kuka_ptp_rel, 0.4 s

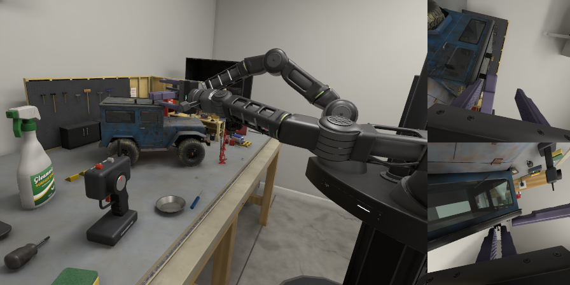R joints 39 36 -8 72 89 68 -122, 681 -494 271, 90 44 -5, -44 90 0, 11. L joints -23 100 83 41 21 -12 147, 649 -465 291, 58 -82 0, -1 -1 100, 71. Torso joints 575. Camera 802 453 409, -36 -88 -31, -93 35 8

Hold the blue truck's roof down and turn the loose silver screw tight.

R: PTP_REL {A1 0.16, A2 0.69, A3 -0.06, A4 -1.30, A5 -0.17, A6 0.20, A7 0.66}
L: PTP_REL {A1 -0.12, A2 -0.02, A3 -0.10, A4 -0.19, A5 0.13, A6 0.08, A7 -0.01}
L: GRIP(74.7)
